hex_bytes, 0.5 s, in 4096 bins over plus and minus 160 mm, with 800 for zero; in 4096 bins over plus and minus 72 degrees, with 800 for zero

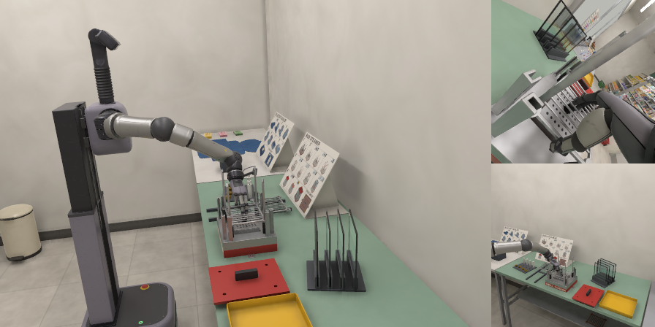R -48 615 1415, -1 99 -12, 16 -12 -98, 66, tips 12 2 105, 20 80 105, 5 80 105, -9 36 46. Base. Camera 1503, -2 29 96, 100 6 0

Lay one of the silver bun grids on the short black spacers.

8018067ED8068008011DA7FD6E58068078A07F480189E807800800800800800800
